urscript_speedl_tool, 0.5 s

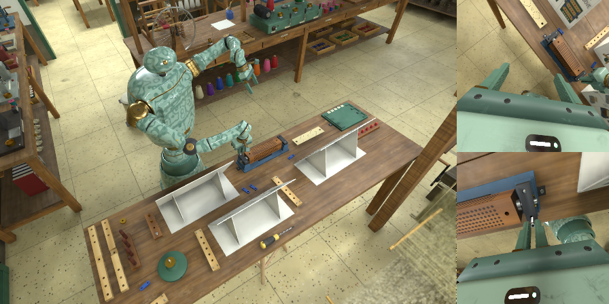R 5 1163 1045, -8 99 13, -86 0 -51, 10. L 96 924 1341, 43 88 -17, -35 -1 -94, 92. Base. Camera 1279, -4 74 67, 100 6 0

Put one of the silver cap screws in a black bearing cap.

speedl(in_tool([0.003, 0.000, 0.023, 0.00, 0.00, 0.00]), a=5) # right
rq_move(240) # right
speedl(in_tool([0.000, 0.000, 0.000, 0.00, 0.00, 0.00]), a=5) # left
rq_move(42) # left
set_base([0.000, 0.000, 0.000])
